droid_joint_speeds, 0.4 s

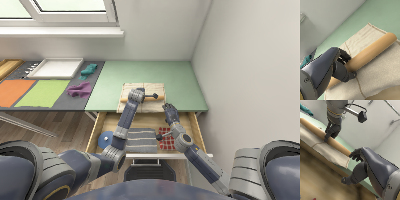R joints -55 -30 17 114 -54 -31 68, 418 -101 837, 56 10 -82, 81 14 57, 75, tips 15 2 125, 21 92 126, 4 92 125, -13 92 121, -27 94 107. L joints -29 20 8 90 -17 -70 20, 543 54 830, 8 0 -100, -100 1 -8, 36, tips 16 -21 124, 20 -72 125, 4 -71 125, -13 -71 121, -28 -67 109. Torso joints 575. Base. Head 0 54. Camera 105 -1 1426, 58 0 -81, 0 -100 0

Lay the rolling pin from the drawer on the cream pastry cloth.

[0.00, 0.00, 0.00, 0.00, 0.00, 0.00, 0.00, 0.21, 0.000, 0.000, 0.000, 0.000, 0.000, 0.000, 0.000, 0.000, 0.000, 0.000, 0.000, 0.000, 0.000, 0.000, 0.000, 0.00, -0.02, 0.00, -0.03, 0.00, 0.05, 0.01, 0.78, 0.000, 0.000, 0.000, 0.000, 0.000, 0.000, 0.000, 0.000, 0.000, 0.000, 0.000, 0.000, 0.000, 0.000, 0.000, 0.000, 0.000, 0.000, 0.000, 0.00, 0.00]
